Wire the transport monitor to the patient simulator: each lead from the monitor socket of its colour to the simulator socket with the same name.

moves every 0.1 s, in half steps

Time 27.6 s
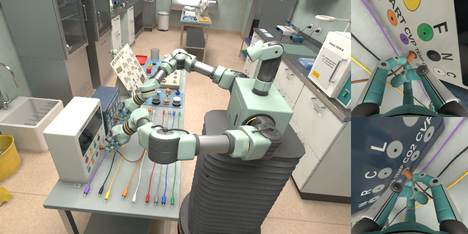C535 R435676489433575502575567497021t500528602i510511647m491509646e512608541 L432676431430571502429429502023t500471603i509489647m492488646e499612368

hold
R492498502 L492500498
R501504502 L501504497
R507506501 L507506496
R510504501 L511504496
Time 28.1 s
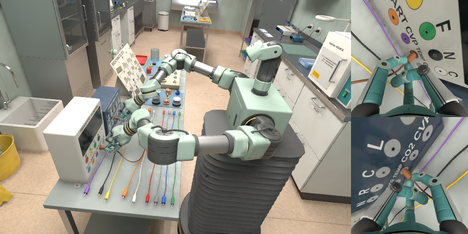C535 R436677489433574502574567497018t500528603i510507646m491506645e512608542 L433676431429570502430429502019t500471603i509492646m491492646e499612367

hold
L505498497
hold
hold
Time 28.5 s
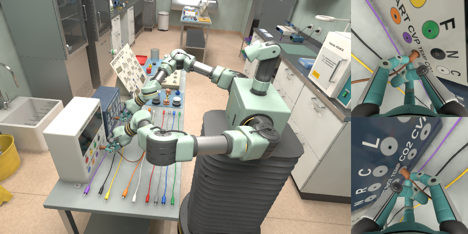C535 R436677489433574502574568497016t500528602i509504646m491503645e513608542 L433677430429570502430428502017t500471603i509495646m491495646e499612367

hold
Li508495500m492495500
Li513493499m488493499
Ri487497494 Li513493498m487492498
Li506497501m494496500
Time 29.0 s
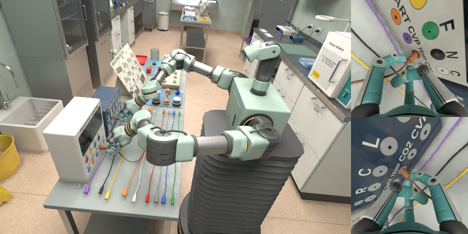C535 R437677489432574502574568497016t500528602i509504646m491503645e513608543 L433677430428570502430428501031t500471603i518490644m482490644e499612366

Li497501502m502501502
Li494503502m506504502
Li494503501m506504501
R502496499 Lm504503500
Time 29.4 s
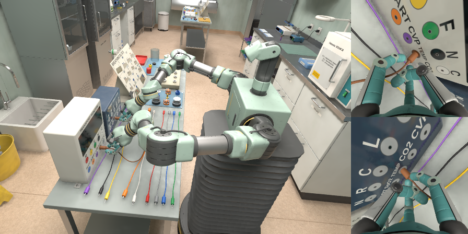C535 R437677489432574502574568497016t500528603i509504646m491503645e513608543 L433677430428570502430428501027t500471603i515491646m484491646e499612366

Lm503501500
hold
hold
Ri508505500m490506499
Ri512507499m487507498
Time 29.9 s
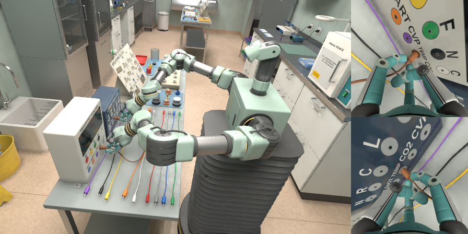C535 R436677489432573503573568497020t500528602i512506646m489504643e513608543 L433677430428570502430428501024t500471603i514492646m487492646e499612366

Ri513507498m487507498
Ri506503500m494504501
Ri497499501m503500503
Ri494497502m506499504
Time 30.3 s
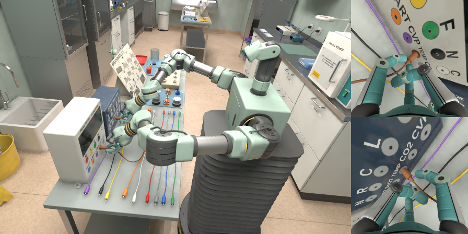C535 R436677489432573503573568497031t500528603i519510646m481509645e513608542 L433677430428570502430428501024t500471603i514492646m487492646e499612366

Ri494497501m506498502
hold
Rm503499500
hold
Ri499500500
hold
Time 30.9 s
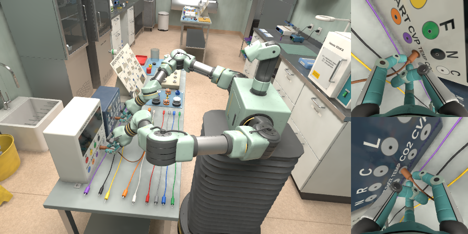C535 R436677489432573503573568497024t500528602i514508646m487508646e513608542 L433677430428570502430428501024t500471603i514492646m487492646e499612366

hold
R518480504499506498500 L518482492501496497500
R535464510496514497500 L534466483503488496500
R547448520493528495500 L547450469505478493500
R549450527491540491500 L547452458509466488500
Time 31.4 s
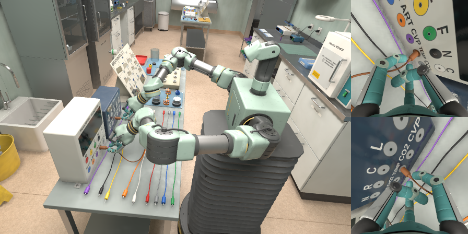C535 R441673491434574506574567490023t500529602i513508646m487508646e514604544 L438673428430571499429430496024t500471603i514492646m487492646e500608365

R539460533489552488500 L536462446512458484500
R528474537485558485500 L523476439513452482500e509474488
R518486540485562485500 L513484436513450482500
R513488543485562485500 L507488434513448482500
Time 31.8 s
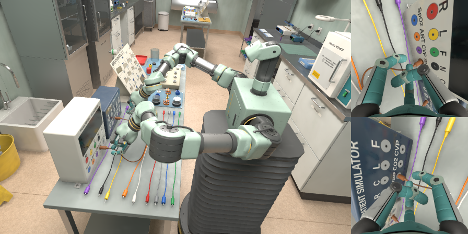C535 R447668498444580520570559461023t500528603i513508646m487508646e515600543 L443668417439578487427438472024t500471603i514492646m487492646e502602361

R514490545485562485500 L507490434513448482500
R514490545485560485500 L507490434513448482500
R513492548485560485500 L508490432514448483500
R513492548485560485500 L507492430514448483500
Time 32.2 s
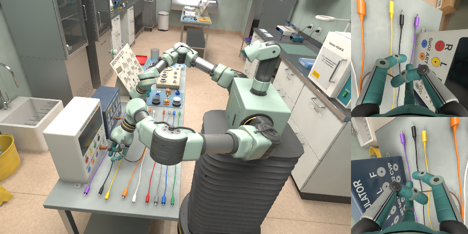C535 R449667506461587530555548432023t500529602i513508646m487508646e515599542 L444667406454586476434450445024t500471603i514492646m487492646e504602358

R512496551485562485500 L506496428514448483500
R514498550485562485500 L506498428513450482500
R514504550486560487500 L506504428513452482500
R512510546486556487500 L506510433511454483500
